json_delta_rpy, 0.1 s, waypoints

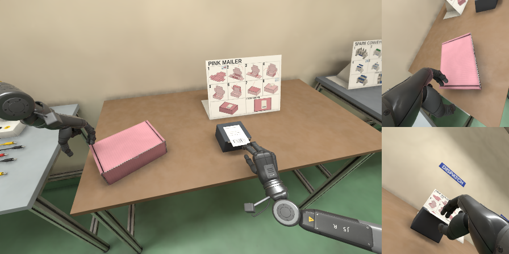R 468 -212 82, 87 18 -46, 45 10 89, 21, tips 15 29 124, 24 65 125, 6 65 125, -10 40 67, -22 39 60. L 434 366 159, -19 9 -98, -90 38 21, 57, tips 15 -11 124, 24 -83 126, 6 -83 126, -10 -41 66, -22 -39 59. Base. Head 0 42. Camera 81 1 574, 73 0 -68, 0 -100 0

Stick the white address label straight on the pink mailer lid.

{"right": {"position": {"x": 44.0, "y": 7.9, "z": -4.1}, "rotation": {"roll": 0.0, "pitch": 0.0, "yaw": -0.3}, "thumb": {"thumb_x": 0.1, "thumb_y": -0.2, "thumb_z": 0.0}, "index": {"index_x": 0.1, "index_y": 0.0, "index_z": -0.3}, "middle": {"middle_x": 0.0, "middle_y": -0.3, "middle_z": 0.2}, "ring": {"ring_x": 0.0, "ring_y": 0.0, "ring_z": 0.2}, "little": {"little_x": 0.2, "little_y": 0.0, "little_z": 0.1}}, "left": {"position": {"x": -0.1, "y": 0.2, "z": 0.1}, "rotation": {"roll": 0.0, "pitch": -0.2, "yaw": 0.1}, "grip": 0.59, "thumb": {"thumb_x": 0.2, "thumb_y": 0.3, "thumb_z": 0.8}, "index": {"index_x": 0.0, "index_y": -0.1, "index_z": 0.0}, "middle": {"middle_x": 0.5, "middle_y": 0.6, "middle_z": -0.6}, "ring": {"ring_x": 0.0, "ring_y": -0.1, "ring_z": -1.0}, "little": {"little_x": 0.2, "little_y": -0.1, "little_z": -0.5}}, "base": {"forward": -0.2, "left": 0.2, "turn_left": -0.1}, "head": {"pan": 0.7, "tilt": -0.3}}
